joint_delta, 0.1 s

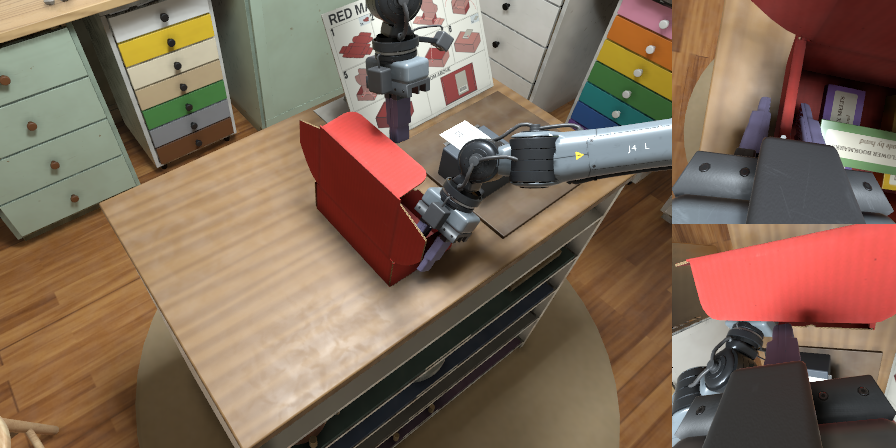R joints 79 20 -94 90 -61 -9 155, 505 29 228, 12 34 -93, 6 -94 -34, 0. L joints 29 31 -65 86 -15 -55 81, 535 145 35, 55 0 -83, 1 -100 0, 31. Torso joints 775. Base. Camera 971 489 787, -37 -51 -78, -81 59 0

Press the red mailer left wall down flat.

R529555506540475543482501 L482526544590452442522500 B500500500
